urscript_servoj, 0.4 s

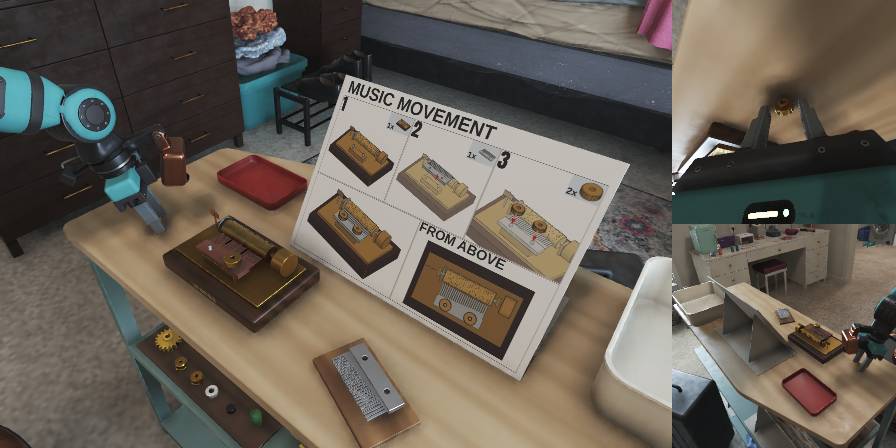R joints -11 -1 122 -14 46 44, 643 68 782, 28 -13 -95, 42 91 0, 39. Camera 443 -643 1304, 52 59 -62, 75 -66 1
servoj([-0.1847, -0.0239, 2.1262, -0.2526, 0.7969, 0.7682])
rq_move(164)

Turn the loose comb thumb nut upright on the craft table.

servoj([-0.1068, 0.0729, 1.9919, 0.0243, 1.1003, 0.5378])
